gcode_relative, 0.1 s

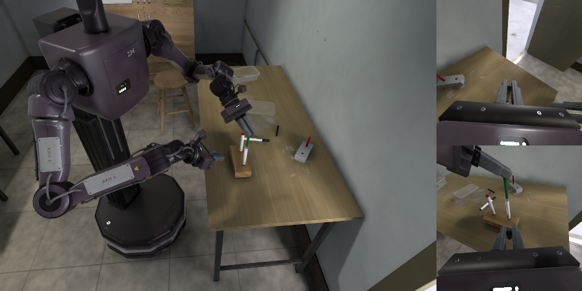R 484 17 892, 45 70 -55, 84 -54 0, 12. L 557 129 955, 76 -31 -57, -38 -93 0, 8. Base. Camera 748 -595 1614, -29 65 -71, 90 43 3

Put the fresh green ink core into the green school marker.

T1 G91 G1 X0.0 Y0.0 Z0.0 A0.0 B0.0 C0.0 S0.0
T2 G91 G1 X-1.2 Y0.4 Z-3.0 A0.0 B0.0 C0.0 S5.4
